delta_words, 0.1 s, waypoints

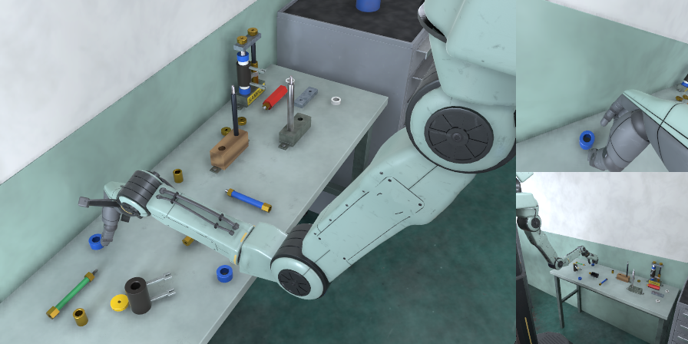R -373 901 844, -41 91 -7, -18 0 98, 32, tips 19 21 148, 20 92 150, 8 53 90, -13 48 80. Base. Camera 952, -2 66 75, 100 3 0

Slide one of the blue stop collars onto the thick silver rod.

R left 19 down 16 near 3 close 1t500501500i500500500m500500500r500500500
